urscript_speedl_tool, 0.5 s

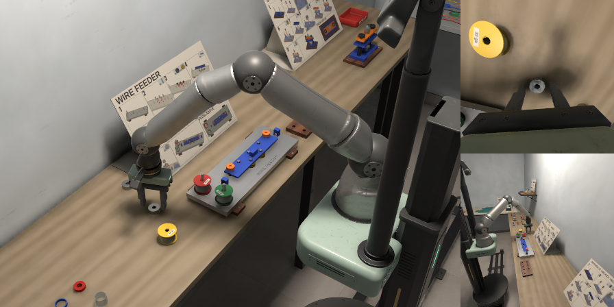R -221 1170 1223, 0 100 0, -98 0 21, 50. Base. Camera 1201, 0 63 78, 100 0 0

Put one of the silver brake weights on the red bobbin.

speedl(in_tool([0.000, 0.001, 0.026, 0.00, 0.00, 0.00]), a=5)
rq_move(139)
set_base([0.000, 0.000, 0.000])
